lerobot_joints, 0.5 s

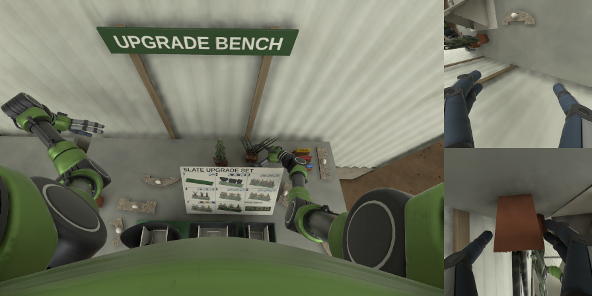R joints 21 7 49 89 -53 133, 502 -155 59, 13 88 -46, -99 15 -1, 86, tips 0 -52 146, 12 51 147, -12 51 147. L joints 48 33 69 7 -94 -138, 505 565 276, 12 -64 -76, 13 77 -62, 119, tips 0 69 145, 12 -68 146, -12 -68 147. Torso joints 813. Base. Camera 95 3 997, 43 1 -90, 2 -100 0
{"right_j1.pos": 20.6, "right_j2.pos": 6.6, "right_j3.pos": 49.0, "right_j4.pos": 89.2, "right_j5.pos": -53.0, "right_j6.pos": 132.8, "right_grip.pos": 68, "right_thumb_x.pos": 0.0, "right_thumb_y.pos": -52.0, "right_thumb_z.pos": 145.8, "right_index_x.pos": 11.5, "right_index_y.pos": 51.0, "right_index_z.pos": 147.2, "right_middle_x.pos": -11.5, "right_middle_y.pos": 50.6, "right_middle_z.pos": 147.0, "left_j1.pos": 48.1, "left_j2.pos": 32.9, "left_j3.pos": 68.6, "left_j4.pos": 7.4, "left_j5.pos": -94.2, "left_j6.pos": -138.3, "left_grip.pos": 95, "left_thumb_x.pos": 0.0, "left_thumb_y.pos": 68.8, "left_thumb_z.pos": 145.2, "left_index_x.pos": 11.5, "left_index_y.pos": -67.8, "left_index_z.pos": 146.5, "left_middle_x.pos": -11.5, "left_middle_y.pos": -67.7, "left_middle_z.pos": 146.6, "t1.pos": 812.9, "forward.pos": 0.0, "left.pos": 0.0, "turn_left.pos": 0.0}

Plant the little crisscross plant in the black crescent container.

{"right_j1.pos": 20.6, "right_j2.pos": 6.6, "right_j3.pos": 49.0, "right_j4.pos": 89.2, "right_j5.pos": -53.0, "right_j6.pos": 132.8, "right_grip.pos": 56, "right_thumb_x.pos": 0.0, "right_thumb_y.pos": -43.6, "right_thumb_z.pos": 145.8, "right_index_x.pos": 11.5, "right_index_y.pos": 43.6, "right_index_z.pos": 147.2, "right_middle_x.pos": -11.5, "right_middle_y.pos": 42.4, "right_middle_z.pos": 147.0, "left_j1.pos": 48.1, "left_j2.pos": 32.9, "left_j3.pos": 68.6, "left_j4.pos": 7.4, "left_j5.pos": -94.2, "left_j6.pos": -138.3, "left_grip.pos": 95, "left_thumb_x.pos": 0.0, "left_thumb_y.pos": 68.3, "left_thumb_z.pos": 145.3, "left_index_x.pos": 11.5, "left_index_y.pos": -67.7, "left_index_z.pos": 146.6, "left_middle_x.pos": -11.5, "left_middle_y.pos": -67.1, "left_middle_z.pos": 146.7, "t1.pos": 812.9, "forward.pos": -0.1, "left.pos": -0.1, "turn_left.pos": 0.0}
